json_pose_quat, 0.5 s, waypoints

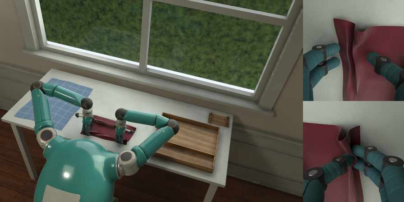R 369 -95 18, -1 1 -100, -100 0 1, 0, tips 0 -7 146, 12 5 147, -12 5 147. L 373 125 22, -1 0 -100, 100 -1 -1, 40, tips 0 29 145, 12 -28 147, -12 -28 146. Base. Camera -709 -501 1403, 73 16 -67, 28 -96 8
{"right": {"position": [0.369, -0.095, 0.018], "rotation": [0.000, -0.706, 0.709, 0.005], "gripper": 0.000, "thumb": [0.000, -0.007, 0.146], "index": [0.012, 0.005, 0.147], "middle": [-0.012, 0.005, 0.147]}, "left": {"position": [0.373, 0.125, 0.022], "rotation": [0.006, -0.712, -0.702, 0.005], "gripper": 0.040, "thumb": [0.000, 0.029, 0.145], "index": [0.012, -0.028, 0.147], "middle": [-0.012, -0.028, 0.146]}, "base": [0.000, 0.000, 0.000]}

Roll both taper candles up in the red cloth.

{"right": {"position": [0.368, -0.095, 0.016], "rotation": [-0.002, -0.705, 0.709, 0.005], "thumb": [0.000, 0.007, 0.139], "index": [0.012, -0.004, 0.142], "middle": [-0.012, -0.006, 0.142]}, "left": {"position": [0.375, 0.125, 0.032], "gripper": 0.041, "index": [0.012, -0.029, 0.147], "middle": [-0.012, -0.029, 0.147]}}
